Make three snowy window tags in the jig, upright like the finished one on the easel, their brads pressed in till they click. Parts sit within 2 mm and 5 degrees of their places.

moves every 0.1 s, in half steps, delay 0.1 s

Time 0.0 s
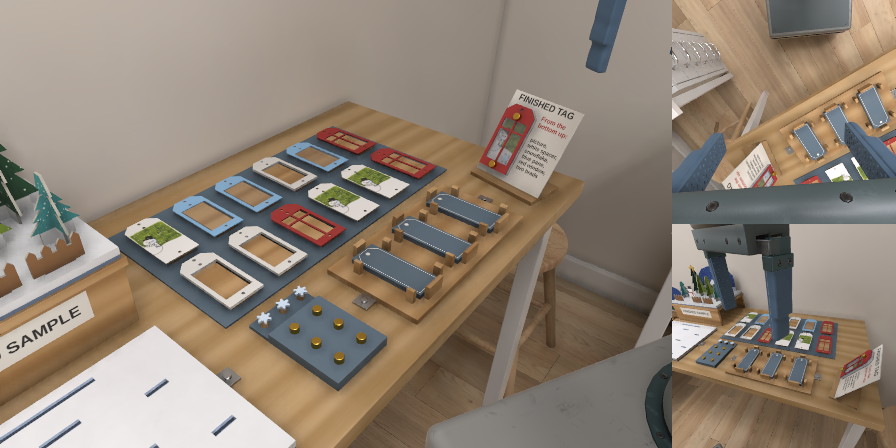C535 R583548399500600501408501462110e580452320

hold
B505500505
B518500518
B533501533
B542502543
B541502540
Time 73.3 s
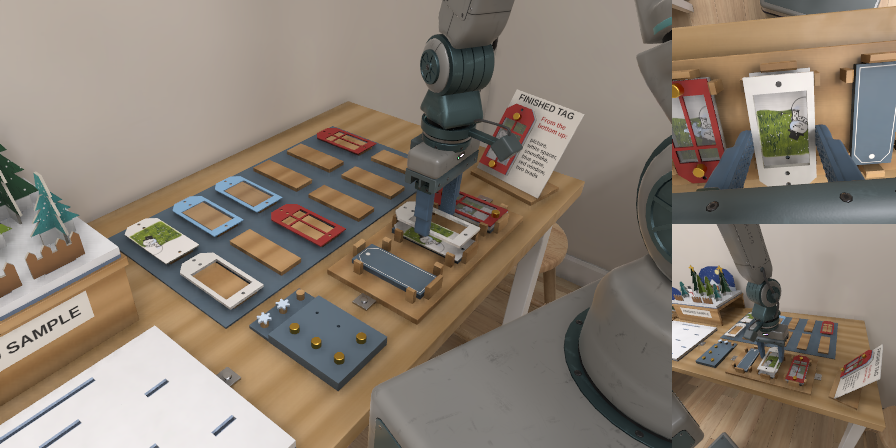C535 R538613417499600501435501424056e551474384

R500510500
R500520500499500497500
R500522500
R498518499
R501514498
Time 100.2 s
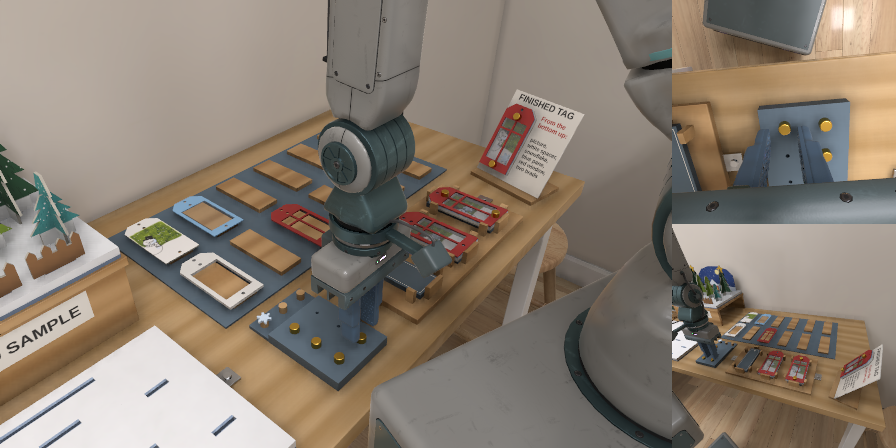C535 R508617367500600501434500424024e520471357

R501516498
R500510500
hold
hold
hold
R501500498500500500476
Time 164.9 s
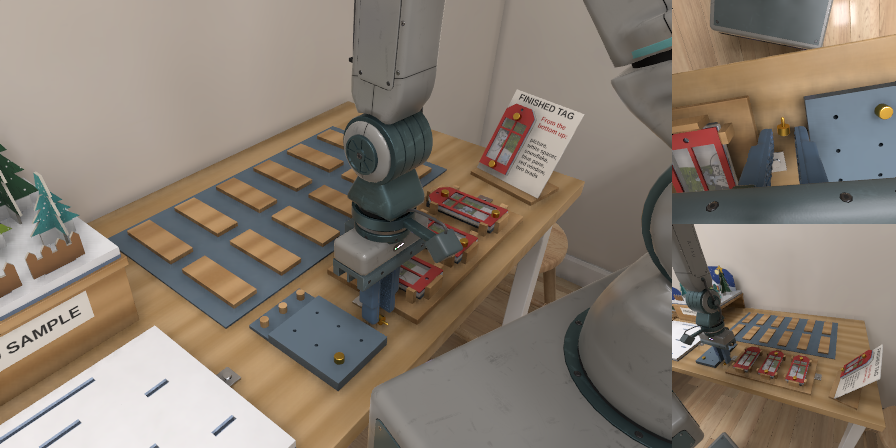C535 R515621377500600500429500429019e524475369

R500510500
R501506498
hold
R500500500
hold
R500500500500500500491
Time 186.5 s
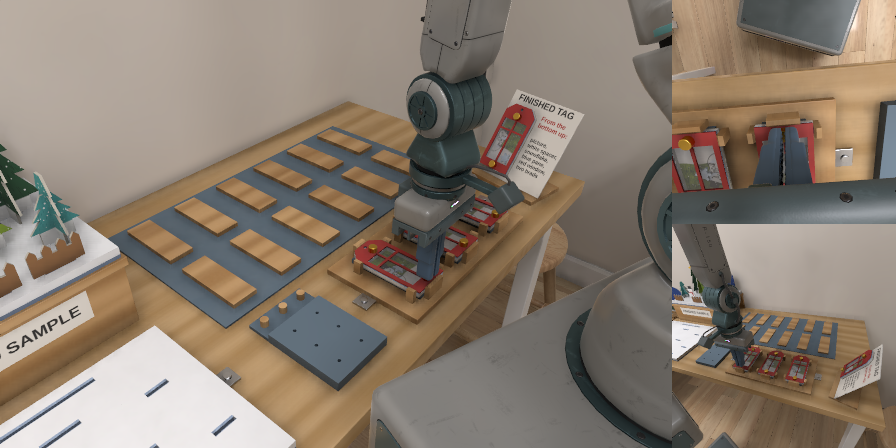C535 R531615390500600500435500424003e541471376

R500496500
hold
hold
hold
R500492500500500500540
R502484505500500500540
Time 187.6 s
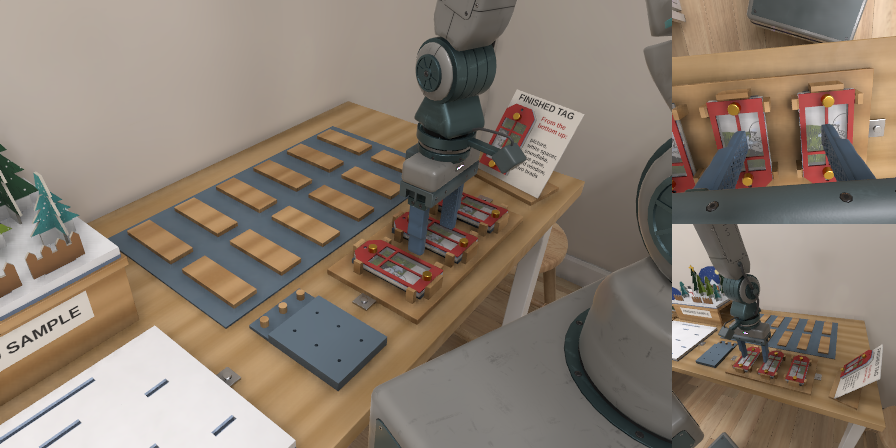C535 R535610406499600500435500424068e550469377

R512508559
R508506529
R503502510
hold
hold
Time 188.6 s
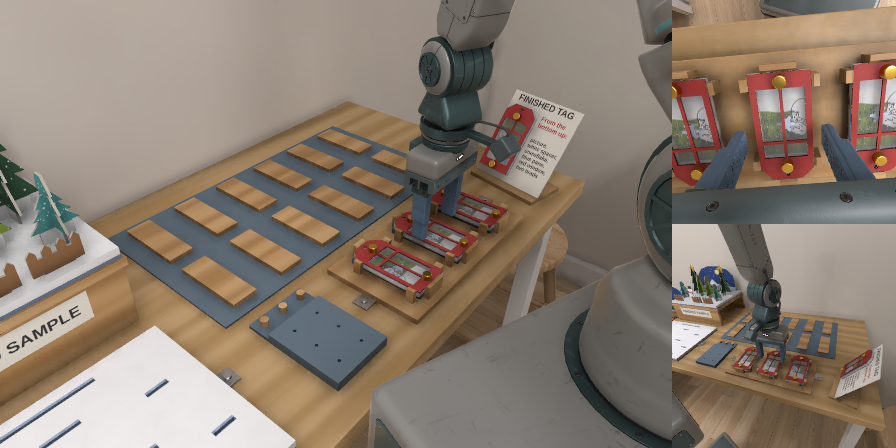C535 R538615417500600501435500424068e552474386

R500524500
R500518500
R500510500
hold
hold
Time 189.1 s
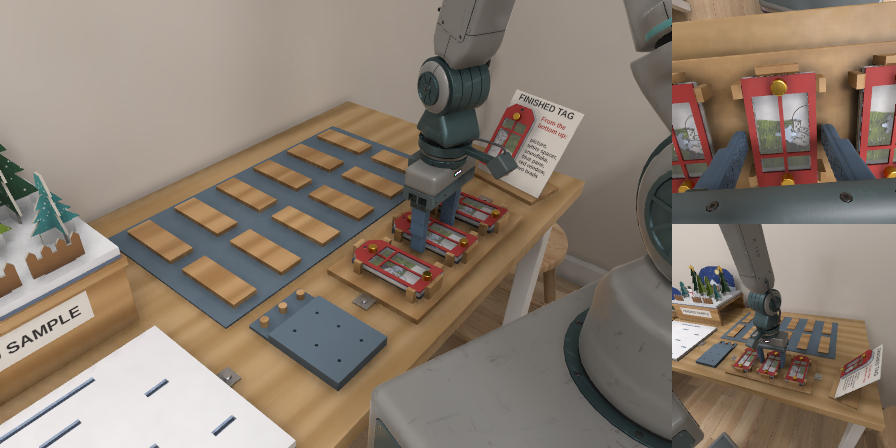C535 R537620417499600501435500424068e550478389

hold
R500500500500500500487
hold
hold
R500500500500500500497
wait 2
R500494500
R500482500
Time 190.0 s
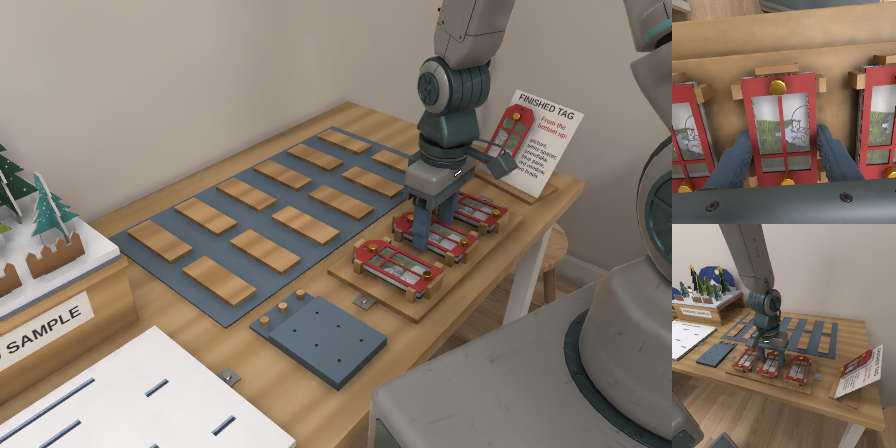C535 R538620417499600501435500424057e550478389

R499468502
R496456505
R490452509
R484450513
R479454519
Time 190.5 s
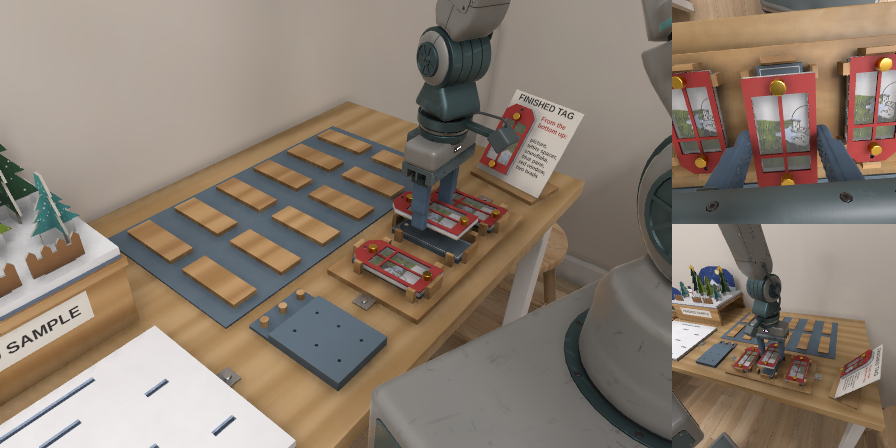C535 R536610418499600501435501424057e553473384

R476464522
R473476524
R474486522
R478492517
R486498514
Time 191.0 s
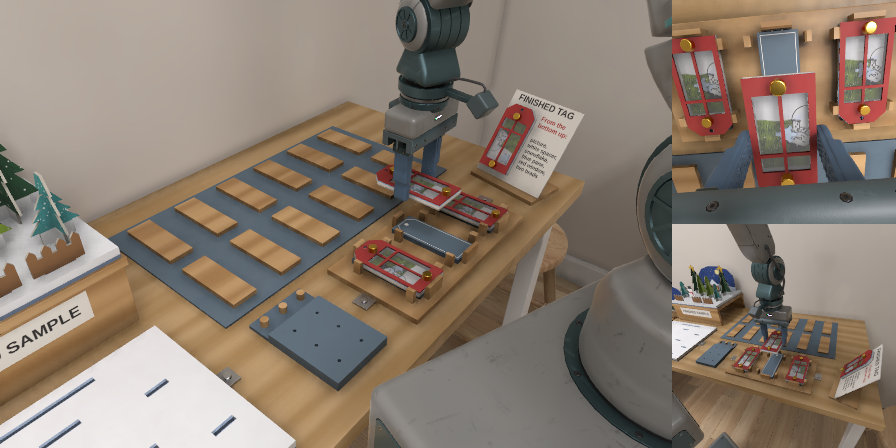C535 R529602424499600501435501424057e552470380

R492500508
hold
hold
hold
R498500499492500510500
R497500497483500521500
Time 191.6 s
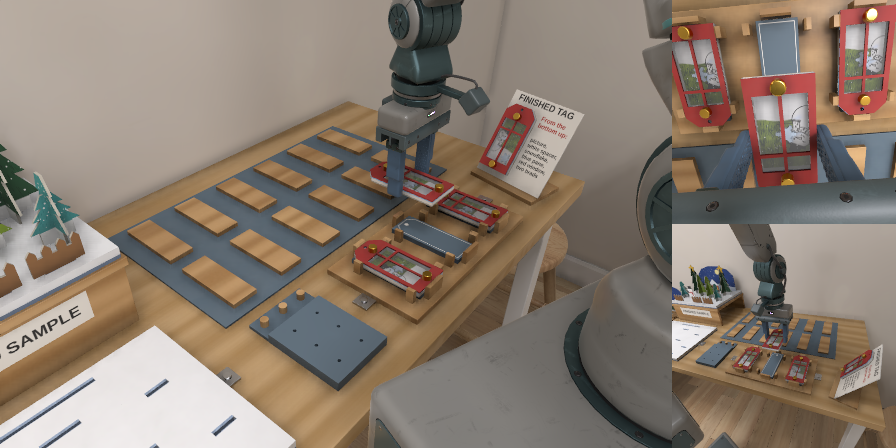C535 R528602425499600501435501424057e551471381

R498500499480500527500
R498498499484500524500
R496498498489500515500
hold
R500500500
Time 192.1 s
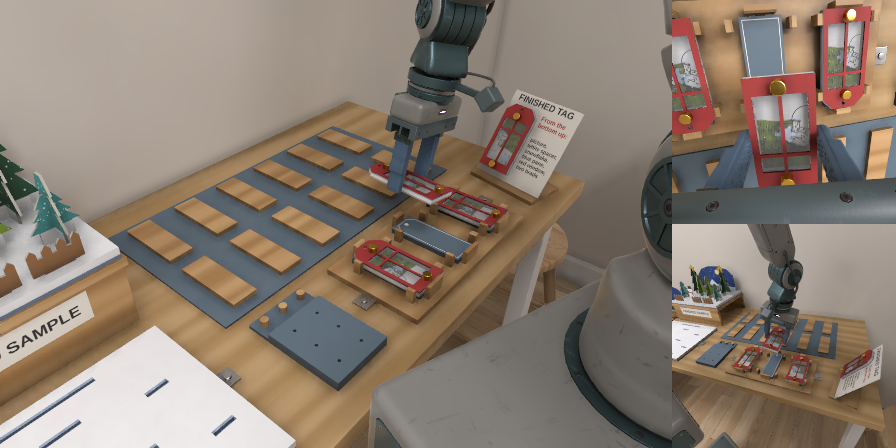C535 R528602425482597488437479425057e565474388

hold
hold
R500500500497500503500
R498498499495500507500
R500498500497500507500
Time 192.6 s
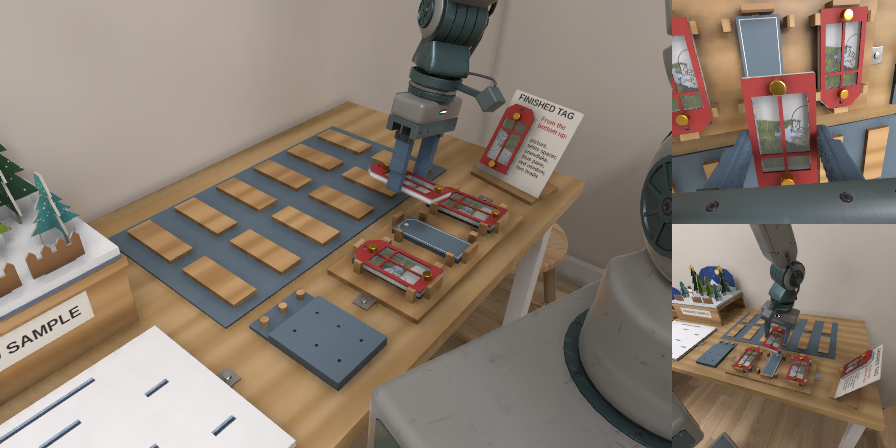C535 R527602424480597486437477426057e566474388

R500500500498500504500
hold
hold
R503500499507500488500
R504500500515500478500
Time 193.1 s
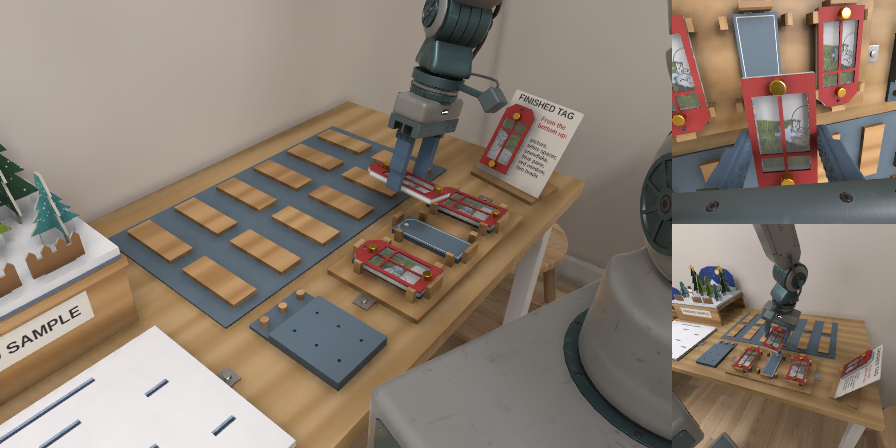C535 R528602425479597485438475426057e568475389

R502500501514500482500
hold
hold
hold
R496500498491500511500
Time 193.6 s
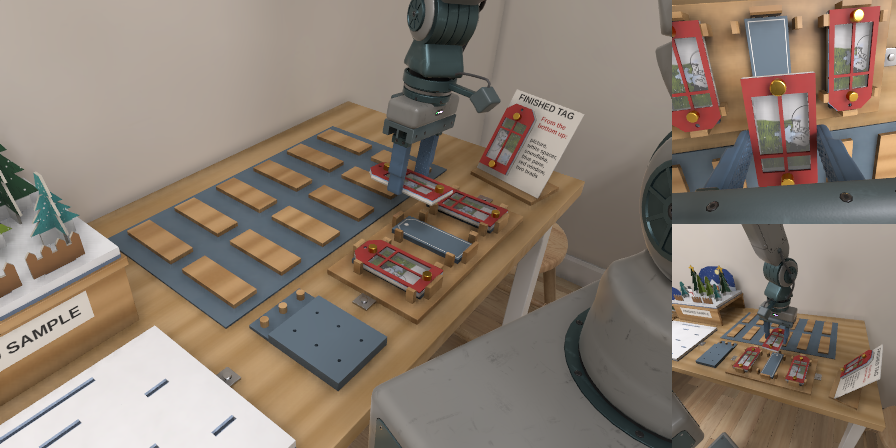C535 R528602425488599493436487424057e560473385

R496498498483500521500
R500498500487500516500
R500498500495500507500
hold
hold
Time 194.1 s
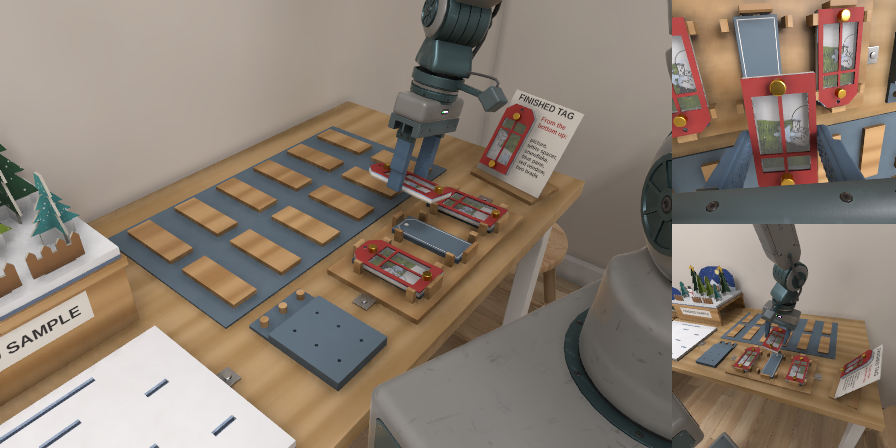C535 R527602424479596485438474426057e568475389

R515506489507500494500
R528512475512500487500
R534514469512500486500
R533516472511500485500
R527526481511500485500
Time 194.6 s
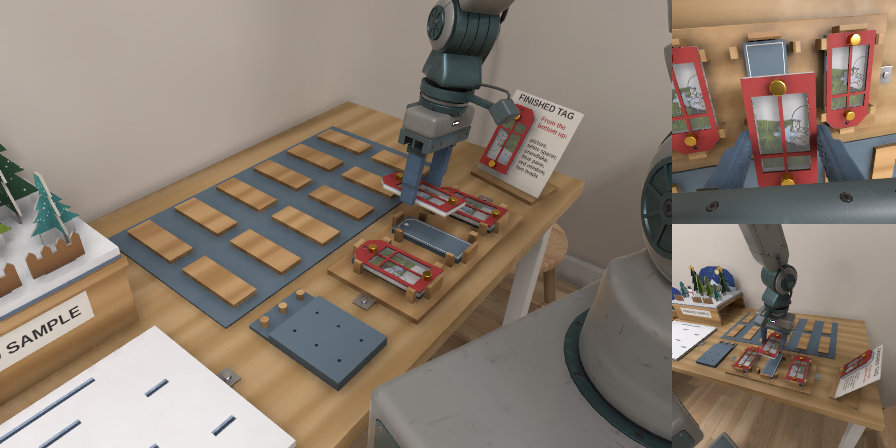C535 R533605420486599492436485425057e565472385

R518534488511500485500
R514538493511500485500
R513534495511500485500
R509522495
R503508497503500497500
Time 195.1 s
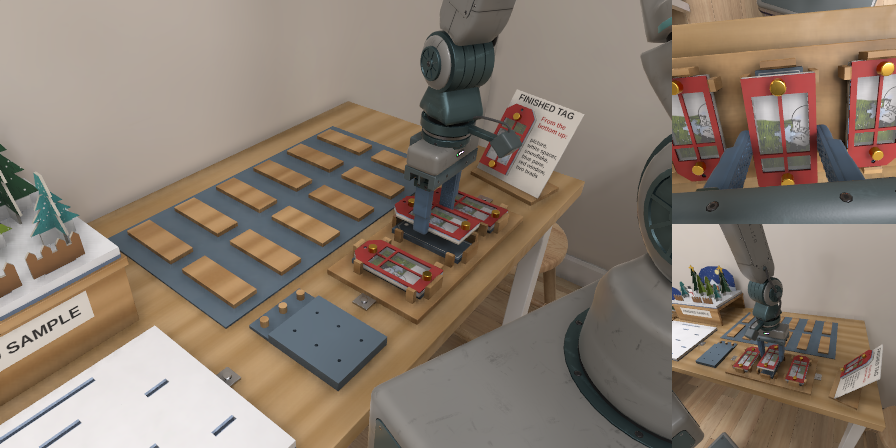C535 R537613417499600501435500424057e553474385

R502500501
hold
hold
hold
R500508500
R499516497498500499500
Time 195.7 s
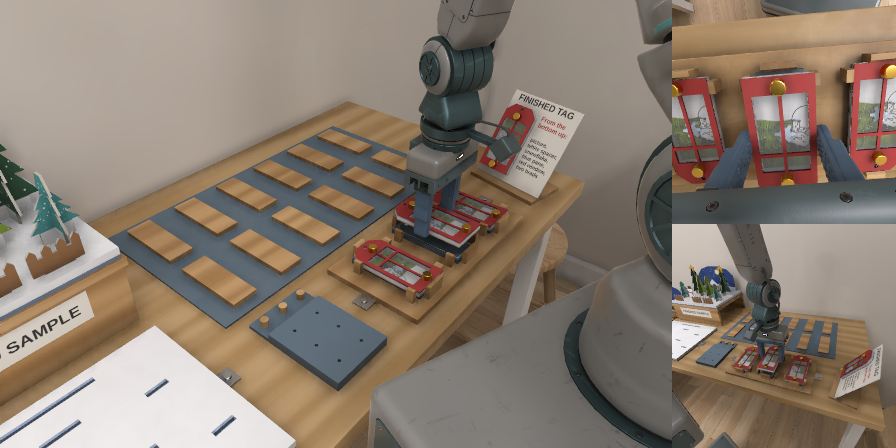C535 R538614417499600502435501424057e552474385

R499518497
R500516500
R502512501
R500512500
R500510500
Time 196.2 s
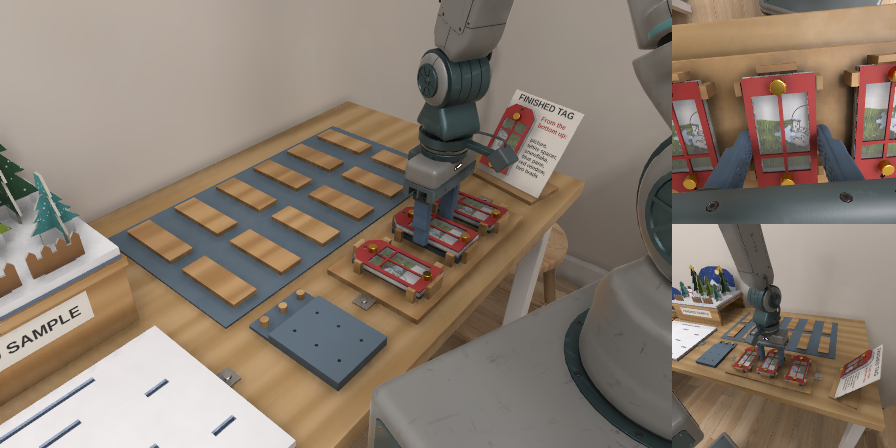C535 R538618417500600501435500424057e550477388

R500506500
R500504500
R500504500
hold
hold
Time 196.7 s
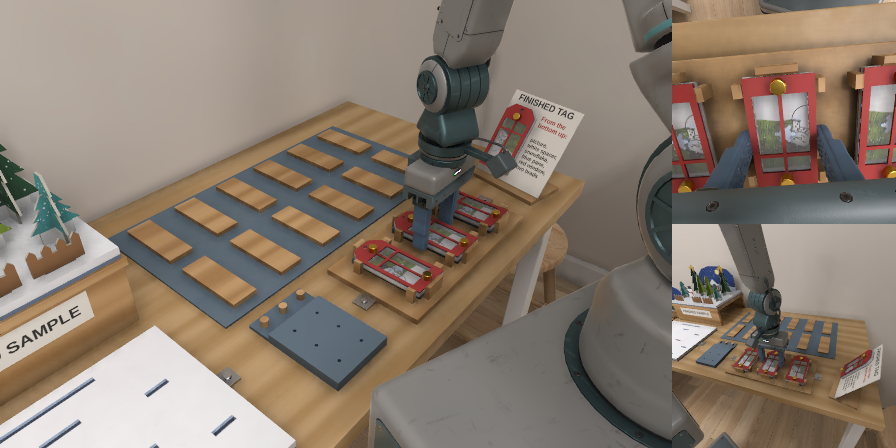C535 R537620417500600501435500424057e550478389

hold
R500502500
hold
hold
R500502500
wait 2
R500502500500500500515
hold
R500502500
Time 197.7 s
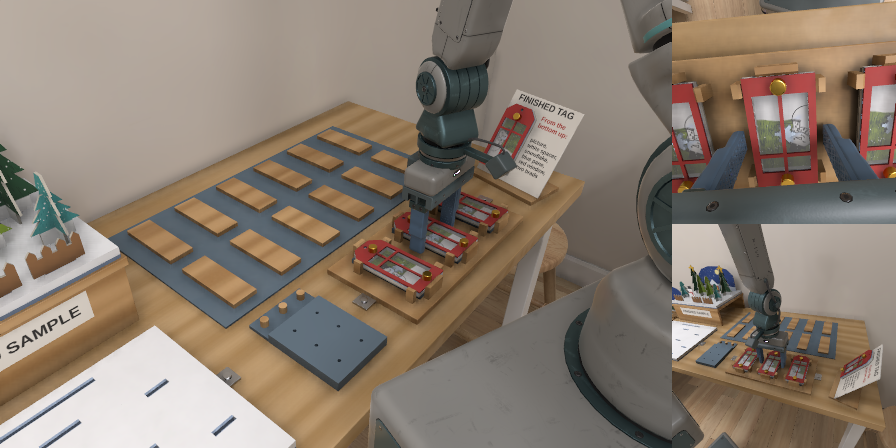C535 R537620417500600501435501424072e549479389

hold
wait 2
R500492500
R500480500
R501458498
R503436497
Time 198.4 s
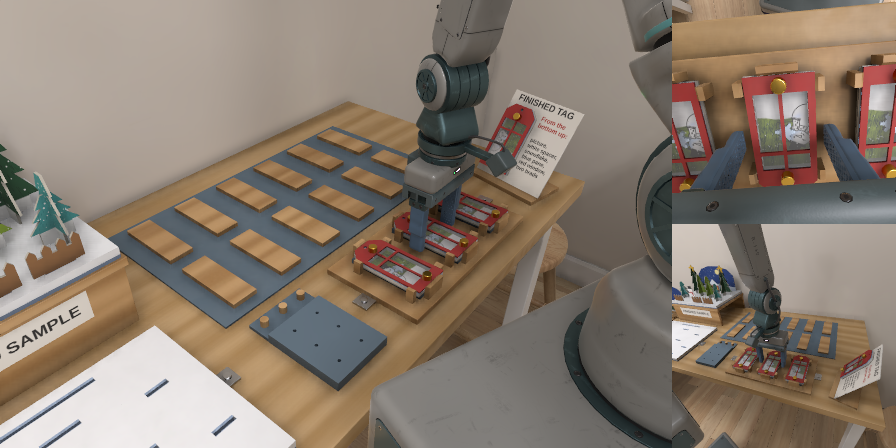C535 R537617417500600501435501424072e550475386

R508418492
R513406488
R516414487
R513434488
R508462492
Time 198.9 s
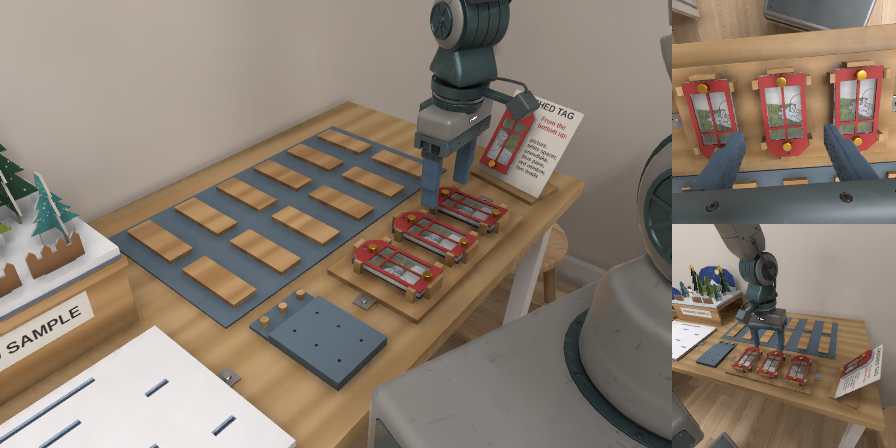C535 R540597414500600501435501424072e557464372

R503486497
hold
hold
R500500500
hold
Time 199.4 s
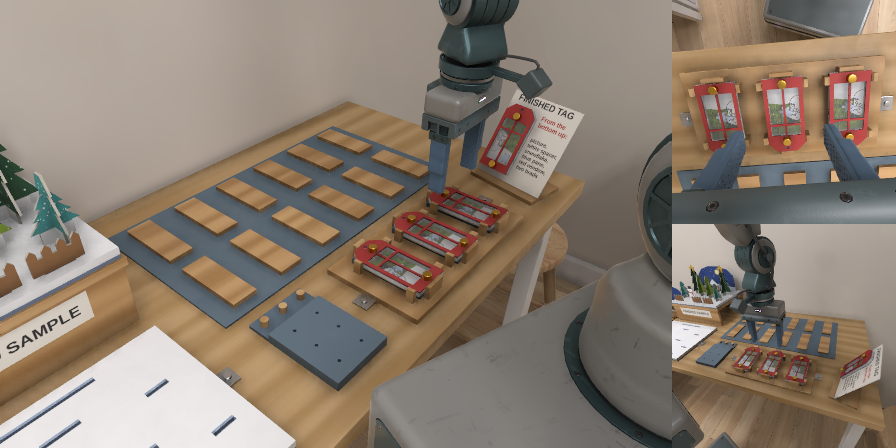C535 R541593413500600501435501424072e559461367

hold
hold
hold
hold
hold
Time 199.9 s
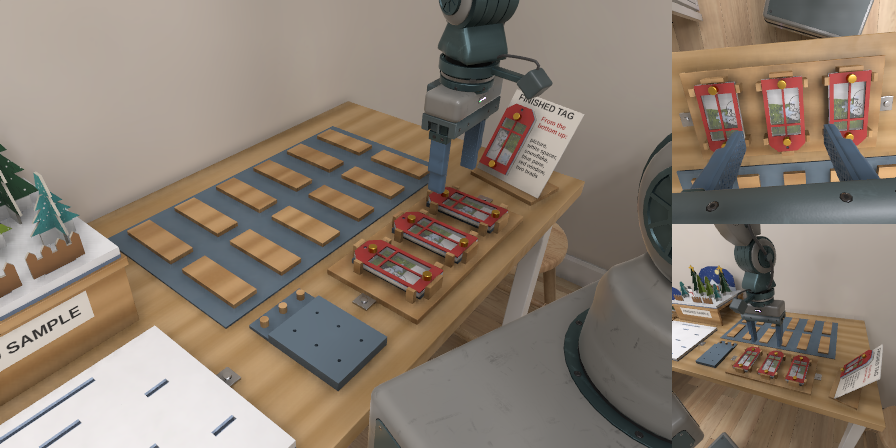C535 R541593413500600501435501424072e559461367

hold
hold
hold
hold
hold
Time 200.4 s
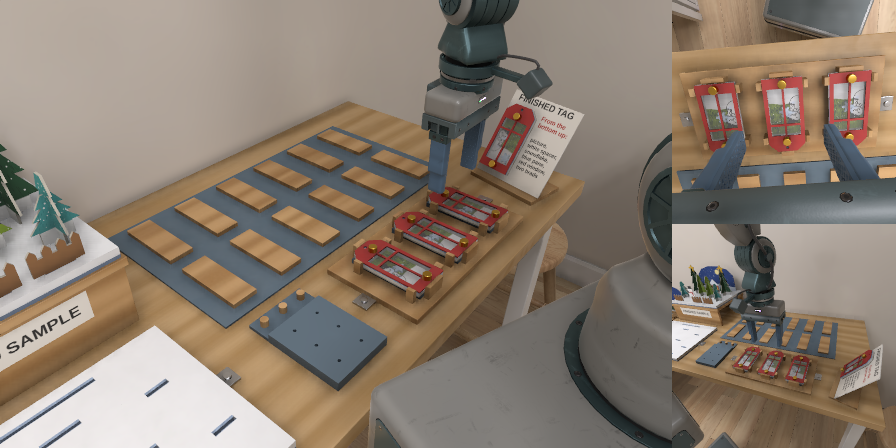C535 R541593413500600501435501424072e559461367

done
